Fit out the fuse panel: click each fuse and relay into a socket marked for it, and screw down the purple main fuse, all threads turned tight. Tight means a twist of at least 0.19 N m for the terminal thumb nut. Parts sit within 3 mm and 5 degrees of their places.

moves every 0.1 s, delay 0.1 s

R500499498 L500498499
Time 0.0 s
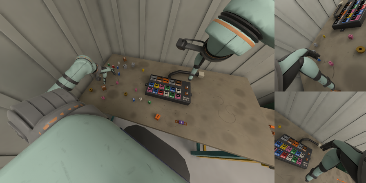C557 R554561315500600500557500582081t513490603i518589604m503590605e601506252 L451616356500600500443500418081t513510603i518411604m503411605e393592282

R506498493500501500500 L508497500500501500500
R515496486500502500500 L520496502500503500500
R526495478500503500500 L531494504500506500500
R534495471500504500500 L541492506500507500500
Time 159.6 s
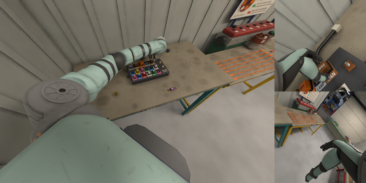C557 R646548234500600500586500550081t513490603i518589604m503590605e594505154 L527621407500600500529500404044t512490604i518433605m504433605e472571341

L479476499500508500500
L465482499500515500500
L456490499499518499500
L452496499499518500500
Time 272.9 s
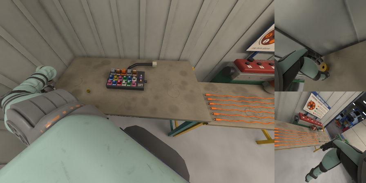C556 R648549237500600500586500550081t513490603i518589604m503590605e592498160 L336642347500600500590500543033t513483604i518438605m503437605e387575291

Li500505500m500505500
Lt499496500i500505500m500505500
Lt499496500i500505500m500505500
Lt500496500i500505500m500505500
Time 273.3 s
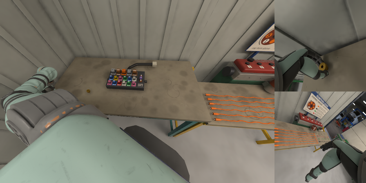C556 R648549237500600500586500550081t513490603i518589604m503590605e592498160 L336643347500600500590500543023t513480605i518443605m503444605e387576292

Lt500501500i500500499m500506500
Lt500496499i500503499m500501499
L500497500t501490498i500505499m500501499
L500489500t501487497i500507499
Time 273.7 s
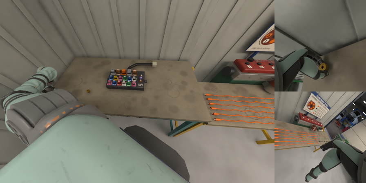C556 R648549237500600500586500550081t513490603i518589604m503590605e592498160 L336643347500600500590500543021t513480605i518445605m503447606e387576292

L502479500500501500500t501489498m500503499
L507469500500504500500i500508498m500504499e489480487
L515463502500509500500
L531471503500513500500t500489497i499509497m501504498
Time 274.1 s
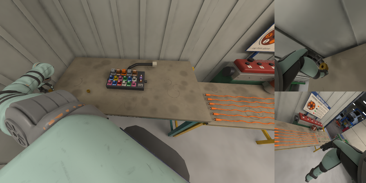C556 R648549237500600500586500550081t513490603i518589604m503590605e592498160 L339633347500600500592500539020t513478605i518445606m503446606e385571288

L546483505500517500500t501487496i499510497m501504498
L553490507499518500500t501485496i499510497
L554494508499518499500
L554495508500518499500
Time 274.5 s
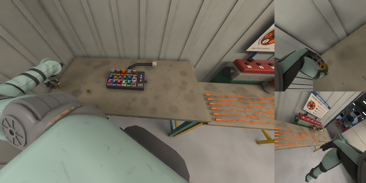C556 R648549237500600500586500550081t513490603i518589604m503590605e592498161 L358626350499600500599501514019t513478605i518446605m504447605e381565281

L554495507500518499500
L554495507500519499500
L554495507500519499500
L554495507499519499500
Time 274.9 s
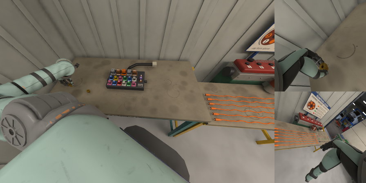C556 R648549237500600500586500550081t513490603i518589604m503590605e592498160 L382624353499600501599501486019t513478605i518446605m504447605e380564281

L554495507499518499500
L554495508500518499500
L554495508500519499500
L554495507500519499500
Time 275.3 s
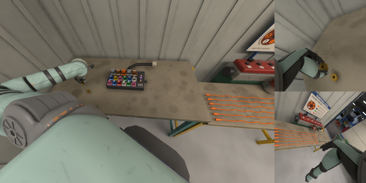C556 R648549237500600500586500550081t513490603i518589604m503590605e592498161 L405623356499600500591501459019t513478605i518446605m504447605e382563288

L554496507500519499500
L554497508500518499500
L554498508500518499500
L554498507500519499500
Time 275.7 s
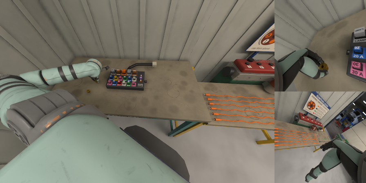C556 R648549237500600500586500550081t513490603i518589604m503590605e592498161 L429622360499600500576501435019t512478605i518446605m504447605e386563300

L554498507500519499500e521520525
L554498507500519499500e524525524
L554498507500519499500e526525523
L554498507500519499500
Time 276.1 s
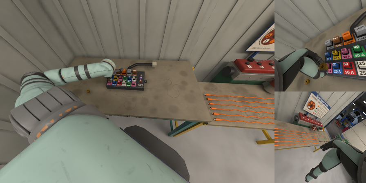C556 R648549237500600500586500550081t513490603i518589604m503590605e592498160 L452622363499600500554501416019t512478605i518446605m504447605e395571311

L554498507500519499500
L554499507500519499500
L554498507500519499500
L554498507500519499500
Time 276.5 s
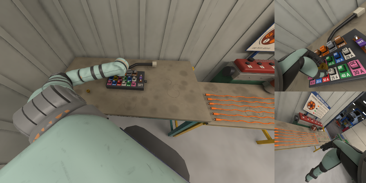C556 R648549237500600500586500550081t513490603i518589604m503590605e592498160 L476622366499600500529500404019t512478605i518446605m504447605e409581321

L553499507500518499500
L548500506500517499500
L542501505500515499500
L532504504501512499500
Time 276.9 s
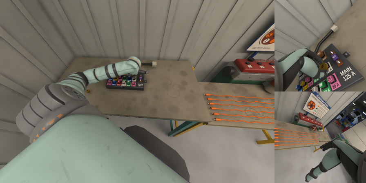C556 R648549237500600500586500550081t513490603i518589604m503590605e592498160 L498622369499600499503499400019t512478605i518446605m504447605e424587328

L521507502501509499500
L510504501
Lt502488497i499509497m500503499
Lt502490498i499508498m500502500
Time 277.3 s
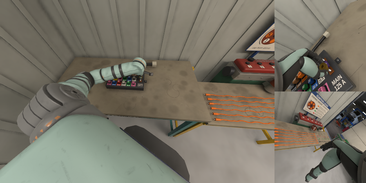C556 R648549237500600500586500550081t513490603i518589604m503590605e591498160 L506625370500600500492500400019t512478605i518446605m504447605e431589330

hold
hold
hold
L499499499
L498499499
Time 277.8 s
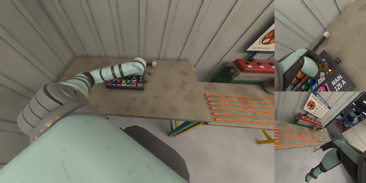C556 R648549237500600500586500550081t513490603i518589604m503590605e592498160 L506625370500600500492500400020t513478605i517445606m503446606e431589330

hold
hold
hold
L498500499501500498500
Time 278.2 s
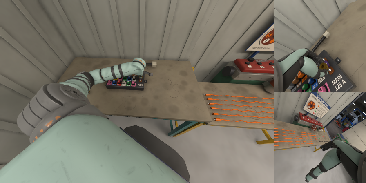C556 R648549237500600500586500550081t513490603i518589604m503590605e592498160 L505625370500600500492500400020t513478605i517445606m503446606e430589330

L498501499503500496500
L498502499503500497500
L499502499
L499502499
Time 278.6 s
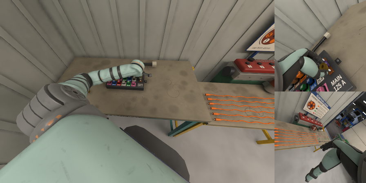C556 R648549237500600500586500550081t513490603i518589604m503590605e592498160 L505626370504600503492503400020t513478605i517445606m503446606e428590328

L499502500t500490497
L499501500
L500501499
hold
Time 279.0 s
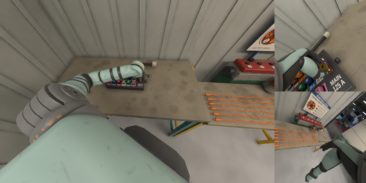C556 R648549237500600500586500550081t513490603i518589604m503590605e592498160 L505628370504600503492503400020t513478604i517445606m503446606e428590328

hold
hold
L499500500t501488497i500509497m500503498
L499502500
L499504499m500503499
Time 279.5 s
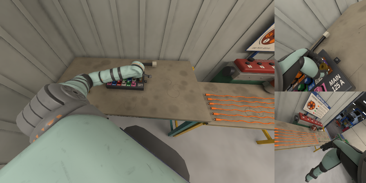C556 R648549237500600500586500550081t513490603i518589604m503590605e592498160 L505629370504600503492503400019t513478604i518446605m503447605e429590328

L499504499500503500500
L499502499500513500500
L499500500501526500500t501487497i499509497
L498501500501539501500t501485497i499511497m500503499
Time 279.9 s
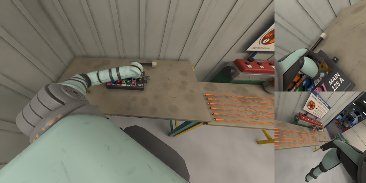C556 R648549237500600500586500550081t513490603i518589604m503590605e592498161 L505630370504600503478504402019t513478604i518446605m503447605e426589328

L498501499502547501500t501484495i499512496m500504498
L499501499502551501500t501483495
L499501499501552501500t501484495
L498500500501550501500i500513496
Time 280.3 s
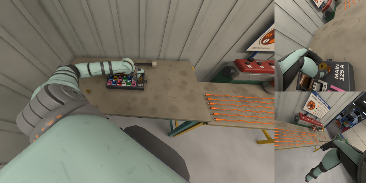C556 R648549237500600500586500550081t513490603i518589604m503590605e592498160 L505630370503600503419504441018t512477604i517445605m503447605e417576330

L498500501502548501500
L498500501502549501500
L499500500502551501500
L499499500502552500500
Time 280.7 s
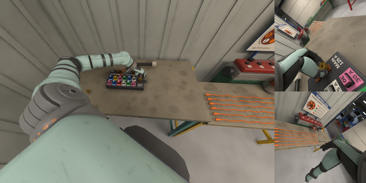C556 R648549237500600500586500550081t513490603i518589604m503590605e591498161 L505630371503600503401502513018t513476604i518445606m503447605e420570335

L499499500501552501500
L499500500502552502500
L499500499503552502500
L498499499502552502500
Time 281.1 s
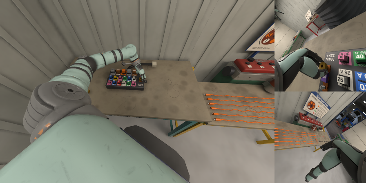C556 R648549237500600500586500550081t513490603i518589604m503590605e592498160 L505630370504600503439500579018t513476604i518445606m503447605e437573340

L498499500502551502500
L499499500503551502500
L498499500503551502500
L498499500503551502500
